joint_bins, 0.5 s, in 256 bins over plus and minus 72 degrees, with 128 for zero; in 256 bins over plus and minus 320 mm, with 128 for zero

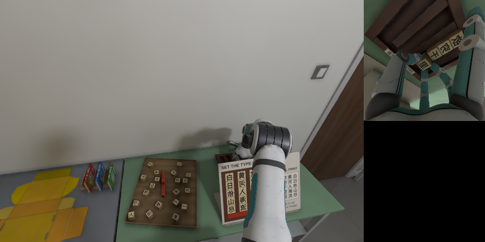R joints 30 58 70 0 51 67, 638 -326 60, 1 0 -100, -11 -99 0, 27, tips 0 -21 147, 106 -34 135, 13 18 146, -12 18 146, -102 -34 138. Torso joints 693. Base. Camera 29 167 876, 80 -16 -58, -20 -98 0

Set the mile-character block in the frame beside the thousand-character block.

128 129 128 128 127 129 20 128 128 128 128 128 128 128 128 128 128 128 128 128 128 128 128 128 128 128
